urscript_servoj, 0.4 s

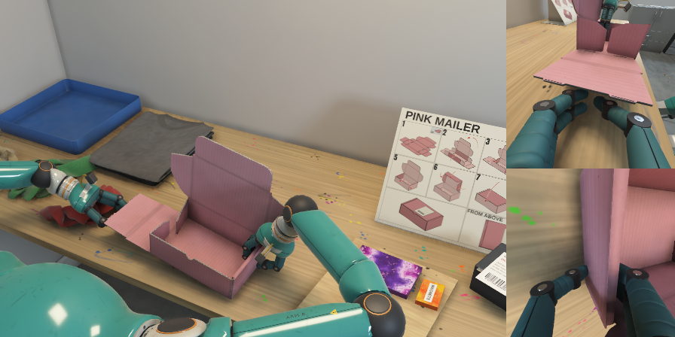R joints 97 82 -58 113 109 -64 -38, 504 -153 25, 6 50 -86, 1 86 51, 4, tips 0 -10 144, 12 11 145, -12 10 146. L joints 57 104 -41 114 164 -42 1, 474 221 42, 19 -86 -47, -98 -21 0, 7, tips 0 13 145, 12 -11 147, -12 -12 147. Torso joints 313. Base. Camera -320 -630 954, 71 41 -57, 47 -88 -4
servoj([1.6849, 1.4365, -1.0181, 1.9673, 1.9004, -1.1188, -0.6633]) # right
rq_move(248) # right
set_thumb([0.000, -0.010, 0.144]) # right
set_index([0.012, 0.011, 0.145]) # right
set_middle([-0.012, 0.010, 0.146]) # right
servoj([1.0026, 1.8069, -0.7131, 1.9847, 2.8544, -0.7350, 0.0143]) # left
rq_move(240) # left
set_thumb([0.000, 0.013, 0.145]) # left
set_index([0.012, -0.011, 0.147]) # left
set_middle([-0.012, -0.012, 0.147]) # left
set_torso([0.313])
set_base([0.000, 0.000, 0.0000])

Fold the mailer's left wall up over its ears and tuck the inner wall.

servoj([1.7804, 1.3636, -1.0655, 1.9679, 1.7937, -1.2525, -0.5386]) # right
rq_move(255) # right
set_thumb([0.000, 0.012, 0.132]) # right
set_index([0.012, -0.010, 0.135]) # right
set_middle([-0.012, -0.012, 0.135]) # right
servoj([0.9825, 1.7760, -0.6901, 2.0069, 2.8389, -0.6993, 0.0281]) # left
set_thumb([0.000, 0.013, 0.146]) # left
set_index([0.012, -0.012, 0.147]) # left
